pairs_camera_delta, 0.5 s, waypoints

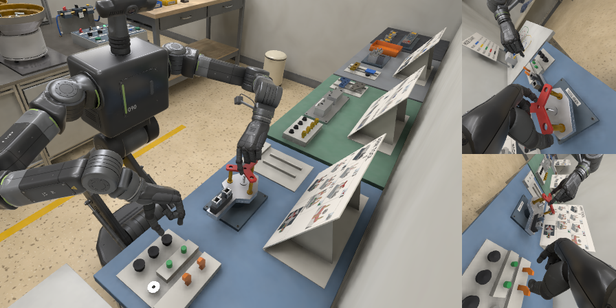R -150 177 744, 20 92 33, 78 -36 52, 22, tips 15 21 124, 15 73 125, 6 44 74, -10 41 66, -21 39 60. L 58 32 953, 9 84 53, 59 -48 66, 48, tips 15 -4 125, 15 -90 125, 6 -45 63, -11 -43 56, -22 -42 51. Base. Camera 1613, 7 -77 -63

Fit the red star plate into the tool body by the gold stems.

R: position x=+0 y=+0 z=+0 rotation rx=-0.1 ry=+0.0 rz=+0.0 grip=+1 thumb thumb_x=+0 thumb_y=-1 thumb_z=-1 index index_x=+0 index_y=+0 index_z=+0 middle middle_x=+0 middle_y=+0 middle_z=+0 ring ring_x=+0 ring_y=+0 ring_z=+0 little little_x=+0 little_y=+0 little_z=+0 | L: position x=+0 y=+11 z=+10 rotation rx=+0.5 ry=-0.3 rz=+0.5 grip=-15 thumb thumb_x=+2 thumb_y=-12 thumb_z=+0 index index_x=+0 index_y=+11 index_z=+0 middle middle_x=+0 middle_y=+0 middle_z=+0 ring ring_x=+0 ring_y=+0 ring_z=+0 little little_x=+1 little_y=+1 little_z=+1 | base forward=+0 left=+0 turn_left=+0.0
